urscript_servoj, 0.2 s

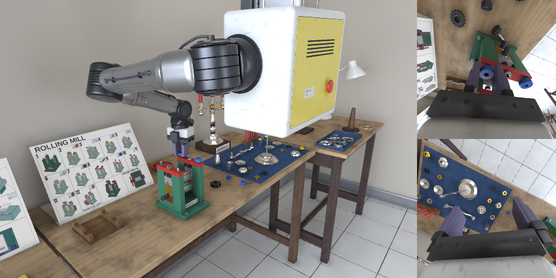R joints -42 121 12 125 96 -71 11, 327 -422 320, -31 -21 -93, -57 82 0, 94. L joints 83 11 -114 98 79 -67 -168, 437 -17 201, 0 0 -100, -98 -20 0, 26. Torso joints 487. Base. Camera -376 710 625, 64 -70 -32, -74 -67 -2
servoj([-0.7338, 2.1077, 0.2049, 2.1809, 1.6838, -1.2397, 0.2005]) # right
rq_move(0) # right
servoj([1.4535, 0.1983, -1.9824, 1.7149, 1.3811, -1.1620, -2.9319]) # left
rq_move(184) # left
set_torso([0.487])
set_base([0.000, 0.000, 0.0000])

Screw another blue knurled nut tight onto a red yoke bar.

servoj([1.4533, 0.1983, -1.9822, 1.7149, 1.3810, -1.1623, -2.9311]) # left
rq_move(143) # left
set_base([0.000, 0.000, 0.0001])
